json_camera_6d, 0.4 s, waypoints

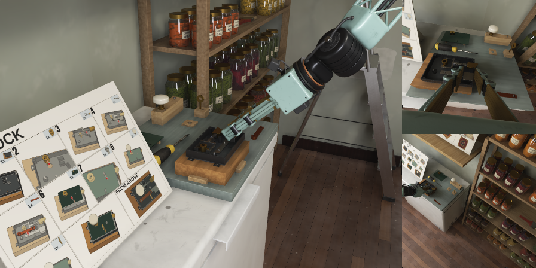R 92 -17 1095, -66 49 56, 41 -39 82, 39. Camera 559, 0 -90 -43
{"arm": {"position": [0.092, -0.017, 1.095], "rotation": [-0.628, -0.776, -0.061, 0.407, -0.395, 0.824], "gripper": 0.039}}

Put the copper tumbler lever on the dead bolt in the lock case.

{"arm": {"position": [0.104, -0.036, 1.091], "rotation": [-0.676, -0.728, -0.114, 0.311, -0.422, 0.852], "gripper": 0.039}}
